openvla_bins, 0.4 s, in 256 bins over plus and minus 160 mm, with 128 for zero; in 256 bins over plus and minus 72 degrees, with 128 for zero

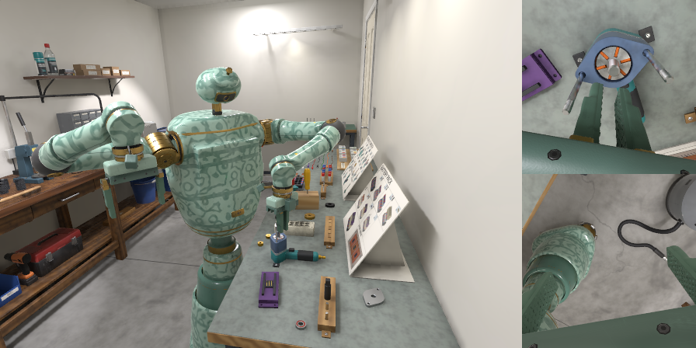R -307 79 765, 4 95 30, -78 22 -59, 110. L 75 184 1051, 3 96 29, 72 -22 65, 14. Base. Camera 613, -4 -95 -29

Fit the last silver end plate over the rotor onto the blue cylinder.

128 128 128 128 128 128 255 127 118 125 128 128 128 33 128 128 128
